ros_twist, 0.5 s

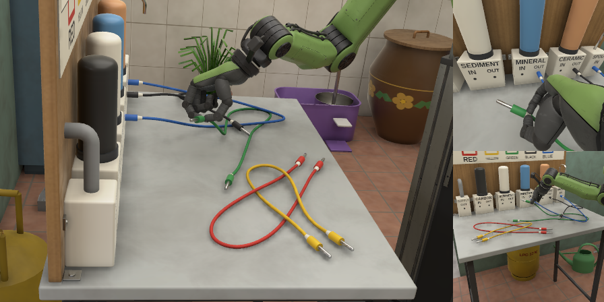R 526 -346 852, 41 22 -88, 35 -93 -7, 0, tips 18 36 106, 19 52 108, 6 45 63, -10 43 56. Base. Camera 1357 443 1317, -69 -59 -41, -68 73 9

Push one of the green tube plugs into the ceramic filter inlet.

twist: {linear: {x: -0.063, y: -0.120, z: 0.023}, angular: {x: 0.06, y: 0.12, z: -0.69}}
gripper: {position: 0.000}
thumb: {thumb_x: 0.000, thumb_y: 0.000, thumb_z: 0.000}
index: {index_x: 0.000, index_y: 0.000, index_z: 0.000}
middle: {middle_x: 0.000, middle_y: 0.000, middle_z: 0.000}
ring: {ring_x: 0.000, ring_y: 0.000, ring_z: 0.000}
cmd_vel: {linear: {x: 0.000, y: 0.000}, angular: {z: 0.000}}
